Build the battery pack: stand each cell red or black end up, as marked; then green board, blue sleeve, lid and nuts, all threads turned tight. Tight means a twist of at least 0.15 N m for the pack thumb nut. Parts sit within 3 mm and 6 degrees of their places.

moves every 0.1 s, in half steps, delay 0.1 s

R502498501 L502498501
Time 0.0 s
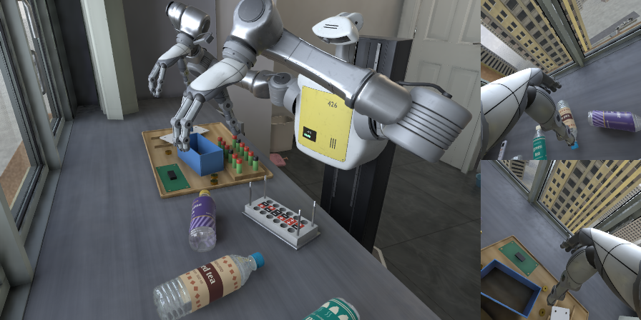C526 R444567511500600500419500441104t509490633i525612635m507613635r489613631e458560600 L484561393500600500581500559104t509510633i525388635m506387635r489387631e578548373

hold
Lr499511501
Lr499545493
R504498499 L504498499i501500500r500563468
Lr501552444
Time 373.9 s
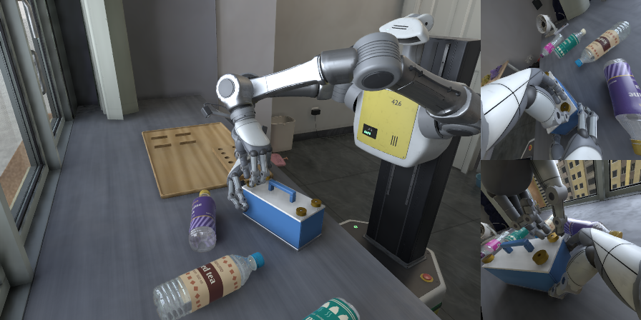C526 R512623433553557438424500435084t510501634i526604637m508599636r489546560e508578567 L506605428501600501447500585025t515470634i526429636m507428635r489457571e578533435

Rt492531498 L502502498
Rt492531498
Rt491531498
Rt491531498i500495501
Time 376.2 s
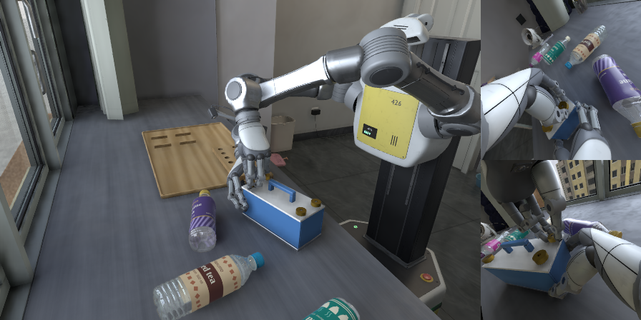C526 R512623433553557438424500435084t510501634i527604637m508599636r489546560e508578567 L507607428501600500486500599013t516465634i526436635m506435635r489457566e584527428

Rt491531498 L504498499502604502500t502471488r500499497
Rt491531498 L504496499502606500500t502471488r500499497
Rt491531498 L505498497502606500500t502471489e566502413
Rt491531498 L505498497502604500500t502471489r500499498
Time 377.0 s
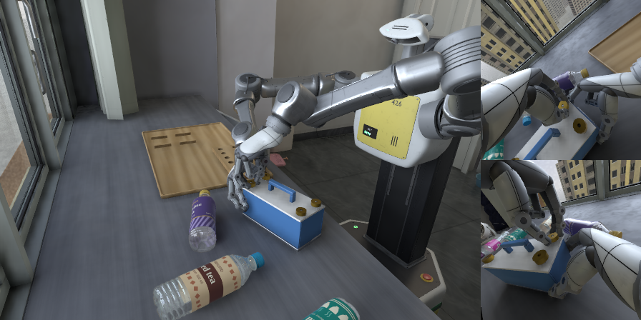C526 R512623433553557438424500435084t510501634i527604637m508599636r489546560e508578567 L507607428502600500596498528013t516464634i526435635m506435635r489454561e607527400

Rt491531498m500479497 L502498498502590502500t502472489
Rt491531498 L500498498502586502500t501472489i496517494e502570458
Rt491532498 L500498502502586500500t501474490e490614449
Rt491532498 L504498503502592498500t501474489m500508496e470628464
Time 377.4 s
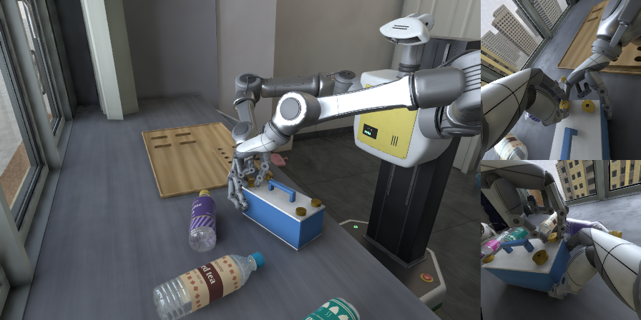C526 R512623433553557438424500435084t510501634i526604637m509599636r489546560e508579567 L507607427501600499594499465012t516464633i526432636m506438634r489453560e612534392

Rt491532498 L504498503502598498500t501473489i497521492
Rt492532498i500496501 L505498505502572500500t501473489m501506497
Rt492532498 L505496505502532500500t500474490i497523491m501505498
Rt492533498 Lt500473489i496526490
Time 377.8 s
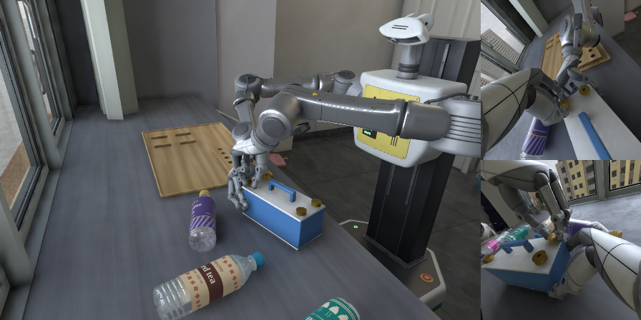C526 R512623433553557437424500435084t510500634i527603637m509598636r489546560e508579568 L506607427500600500561500421010t517462633i526430637m506441633r489453560e606554388

Rt492533499 Lt500474489
Rt492533499 Lt500477491i497523492m500503499
Rt492533499 Lt500490497i500510497m500501499
Rt492533498 L507496504t500501500i501500500m500500499
Rt492533498 L507494504i499499500m500499500
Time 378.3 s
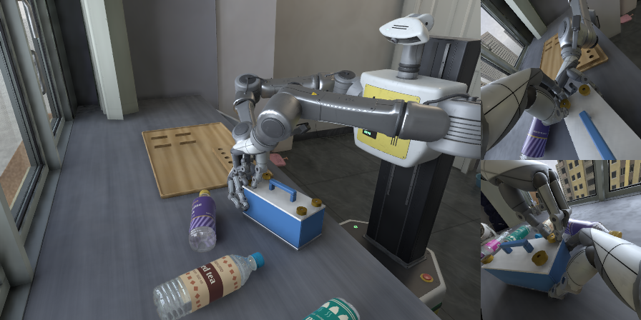C526 R512623433553557437424499435084t510500634i527603637m509598636r489546560e508579568 L506606427500600500561500420010t517462633i526430637m506441633r489453560e605555388

Rt492533499 L505492505t500501500i499499500m500499500
Rt493533499 L505494505i500499500m500499500
Rt493533499i499497501 L505500505t500502500i500498500m501497500
Rt493533499 L505502503t499505500i500496500m501492500r500501502
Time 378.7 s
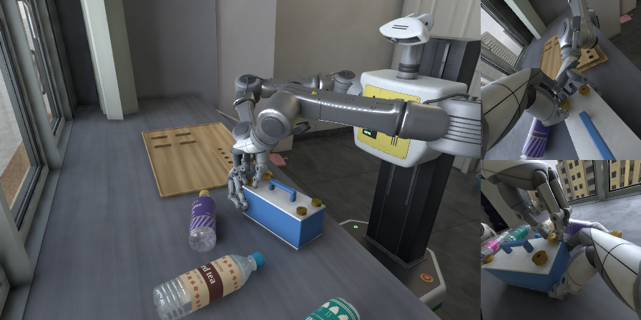C526 R512623433553557437424500435084t510500634i527603637m509598636r489546560e508579568 L507606427500600500560500420015t516464633i526428637m506439634r489453560e605555388

Rt493533498 Lt499507500i500499499m501489501r500503506
Rt493533498 Lt499504501i500501499m501488502r500503507
Rt493533498 Li500502499m501491501r500502507
Rt493532499 Lm500499501r500501505
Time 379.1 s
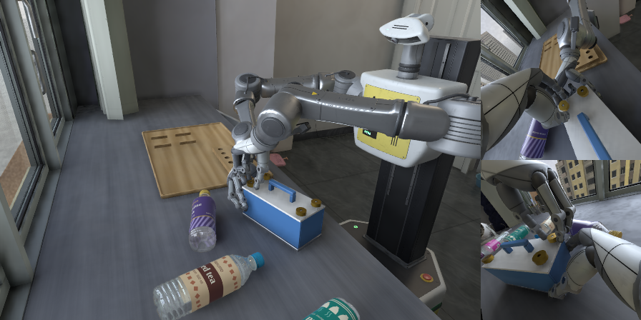C526 R512623433553557438424500435086t510500634i526606637m509598636r489546560e508578567 L507606427501600500560500420027t515470634i526426636m507428635r489456565e605555388

Rt493532499 L502500502i500501499m500502500
Rt493532499m499480498 L501498504i500501500m500504500r500500502
Rt493532498 L503498505m500502500
Rt493532498
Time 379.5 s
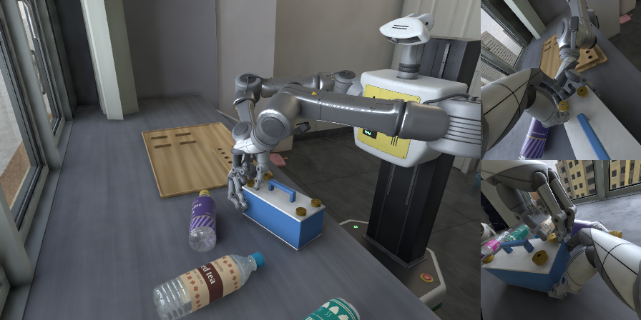C526 R512623433553557438424500435086t510500634i526606637m508598636r489546560e508578567 L507606428501600500560500420026t515470634i526428635m507427635r489457570e605555388

Rt493532498i501494501
Rt493532498m499480497
Rt493532498
Rt493532498i500495501
Rt493532498
Rt493532498 L500498502
Rt493532498
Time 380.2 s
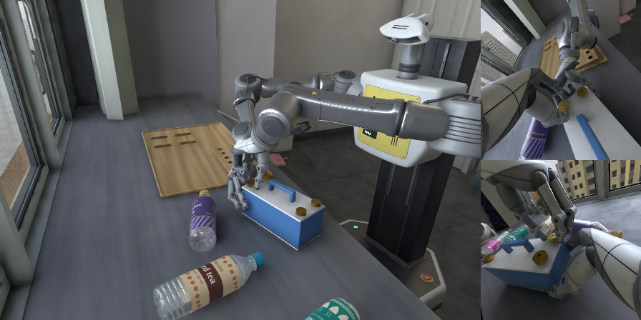C526 R512623433553557438424500435085t510501634i526604637m508598636r489546560e508579567 L507606428501600500560500420026t515470634i526428636m507428635r489457571e605555388

Rt493532498
Rt493532498
Rt493532498
Rt493532498 Lt500497500i500504500m500503500
Rt493532498 Lt501495500i500506500m500505500
Rt493532498 Lt501495500i500506500m500505500
Rt493532498 Lt500500499i500506500m500505500
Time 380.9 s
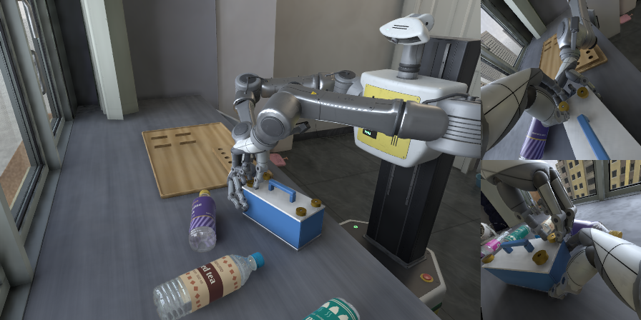C526 R512623433553557438424500435085t510501634i526604637m508599636r489546560e508579567 L507606428501600500560499420021t515469635i526431636m507431635r489457571e605555389

Rt493532498 Lm500505500
Rt493532498 Lt501488497i499505498m500504498
Rt492532498 Lt503474493i498510496m499508496r500500497
Rt492532498 L504498501t504464486i497515494m499513493
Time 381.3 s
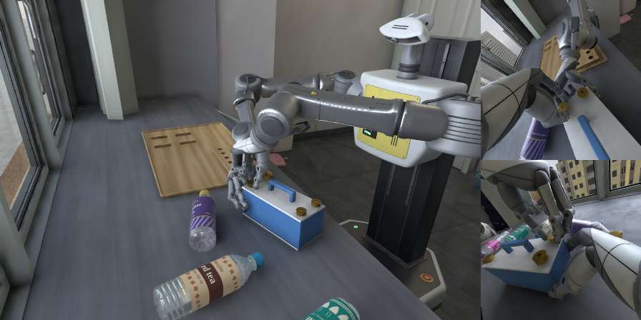C526 R512623433553557438424500435084t510501634i526605637m508599636r489546560e508578567 L507606428501600500560500420017t515469634i526436636m507435636r489457571e605555389

Rt492532498 L504498503500516500500t504465486i497516494m499514493r500500497
Rt492532498 L502498502500558500500t504465485i497517493m499515492r500500497
Rt492532498 L502498502500576500500t504466486r500500497
Rt492532498 L501498504502550500500t504467486i496518493r500500497e454518538
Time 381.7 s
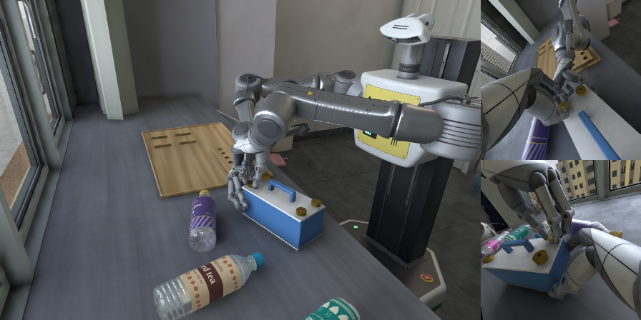C526 R512623433553558438424500435084t510501634i526605637m508599636r489546560e508579567 L507606428501600499545499411013t516465634i527435636m506435635r489457567e601558391

Rt492532498 L503496505t503468486m500514494r500499497
Rt492532498 Lt503468486m501513494r500499497
Rt492532498 Lt503468486r500499497
Rt492532498 L503496505500510500500t503468486i496518493r500499498
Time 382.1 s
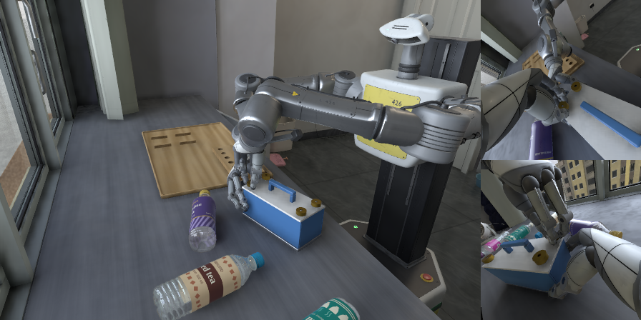C526 R512623433553557438424500435085t510501634i526604637m508598636r489546560e508579567 L507607427500600500525500403012t516464634i526435635m505436634r489456563e596559395

Rt492532498 L503496505500532500500t503468486r500499498
Rt492532498 L503496505500540500500t503468486r500499499
Rt492532498 L503498505500526500500t503468486r500499499
Rt492532498 Lt503467486i496519492m500512494
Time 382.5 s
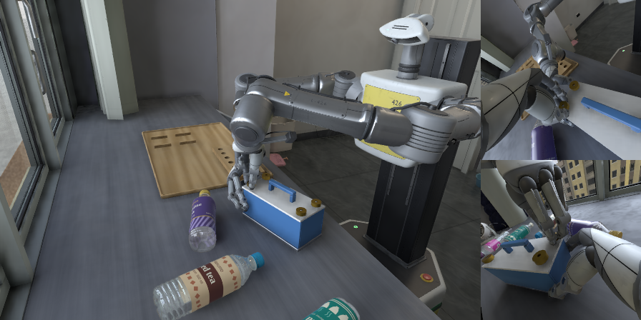C526 R512623433553557438424500435085t510501634i526604637m508598636r489546560e508579568 L507607428500600500508500400013t516465634i526435636m506437634r489454561e591561399

Rt492532498 Lt503467486
Rt492532498 Lt503467486
Rt492532498 L505496505t501480493i498512496m500507497
Rt492532498 Lt500496499i500502499m500501499
Rt492532498 Lt500501500i500499500m500499500
Rt492532498 L504496503
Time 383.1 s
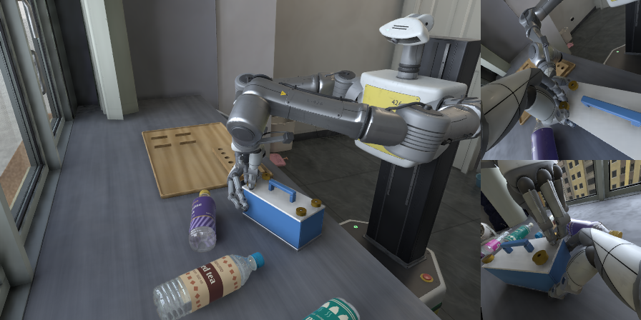C526 R512623433553557437424500435085t510501634i526604637m508598636r489546560e508579568 L507606428500600500505500400015t516466634i526434636m506436634r489454560e590561400

Rt492532498 Li500499500m500499500
Rt492532498 Lt500499500i500499500m500499500
Rt492532498 Lt500502499i500496500m500496500
Rt492532498 Lt499505499i500494500m501492500r500502504
Rt492532498 Lm501492500r500501506
